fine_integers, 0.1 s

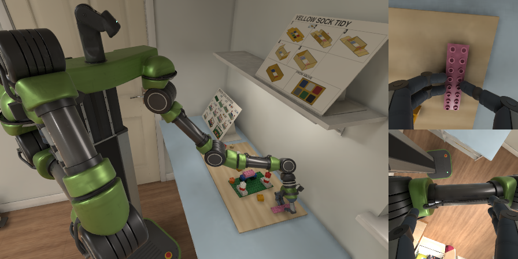R 248 -232 1394, 0 0 -100, 100 0 0, 126, tips 0 -75 146, 12 74 147, -12 74 147. L 638 508 798, 0 0 -100, 82 -57 0, 21, tips 0 19 129, 12 -19 130, -12 -19 130. Base. Camera 726 -324 1699, -54 65 -54, 76 65 2
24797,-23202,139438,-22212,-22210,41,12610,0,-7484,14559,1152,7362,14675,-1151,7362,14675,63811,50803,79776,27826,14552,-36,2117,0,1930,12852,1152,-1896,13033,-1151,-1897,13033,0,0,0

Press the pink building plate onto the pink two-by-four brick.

24810,-23197,139433,-22213,-22212,18,12610,0,-7483,14560,1151,7360,14675,-1152,7360,14675,63725,50765,80543,27822,14554,-45,634,0,1514,12615,1152,-1548,12905,-1152,-1535,12907,3,-1,-4
